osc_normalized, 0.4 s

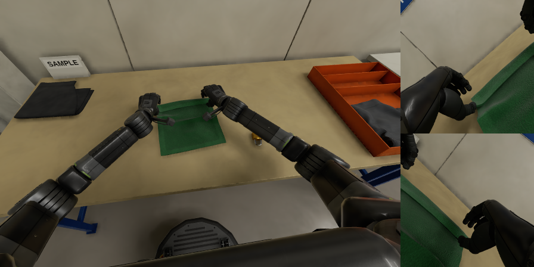R 656 -123 55, 53 14 -83, 78 30 55, 26, tips 15 26 124, 21 67 125, 4 67 126, -13 68 122, -27 70 109. L 642 105 54, 55 -4 -83, -82 15 -55, 26, tips 15 -26 124, 21 -67 125, 4 -68 125, -13 -67 121, -28 -70 109. Base. Head -8 52. Camera 82 -11 586, 58 -9 -81, -14 -99 0

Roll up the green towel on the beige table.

[-0.013, 0.015, 0.011, -0.007, 0.002, 0.000, 0.45, 0.000, 0.000, 0.000, 0.000, 0.000, 0.000, 0.000, 0.000, 0.000, 0.000, 0.000, 0.000, 0.000, 0.000, 0.000, -0.012, 0.014, 0.007, -0.005, -0.004, 0.000, 0.46, 0.000, 0.000, 0.000, 0.000, 0.000, 0.000, 0.000, 0.000, 0.000, 0.000, 0.000, 0.000, 0.000, 0.000, 0.000, 0.114, -0.183, 0.065, 0.000, 0.000]
